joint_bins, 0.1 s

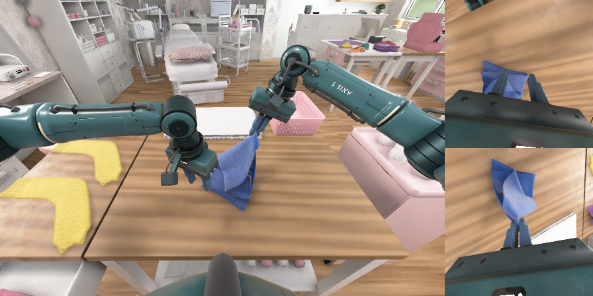R joints 83 29 -69 79 -87 90 -122, 545 -95 978, 3 34 -94, 15 93 34, 5. L joints 92 31 -93 111 87 -82 51, 414 61 908, 9 -9 -99, 50 86 -3, 40. Torso joints 341. Base. Head 0 40. Camera 114 0 1278, 77 0 -64, 0 -100 0

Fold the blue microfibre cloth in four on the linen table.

124 132 133 129 133 123 120 0 125 118 127 124 122 132 124 93 128 128 128 128 128 128
